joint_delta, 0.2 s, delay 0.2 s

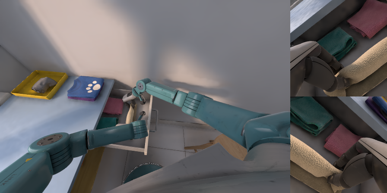R joints 55 14 -56 58 66 -53 -38, 558 -54 618, -10 -1 -99, 45 89 -5, 6, tips 16 29 126, 22 50 126, 4 51 126. L joints 61 1 -102 85 27 -107 159, 407 16 619, 12 -10 -99, -45 -89 4, 7, tips 15 -30 126, 22 -52 126, 4 -52 127. Torso joints 204. Base. Head -20 54. Camera 181 -25 1246, 55 -20 -81, -34 -94 0

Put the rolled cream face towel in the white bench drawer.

R516492490505481479533494t501521494i498490496m500495497 L509528514540507500497493t501482495i499510496m500506497 B500500500
